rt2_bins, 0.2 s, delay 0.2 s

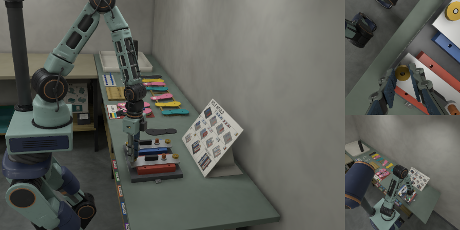R 340 -37 825, 0 0 -100, 59 81 0, 26. Base. Camera 137 -1208 1559, 27 87 -41, 96 -26 8

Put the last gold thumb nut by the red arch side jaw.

0 128 128 128 129 126 51 212 128 128 128
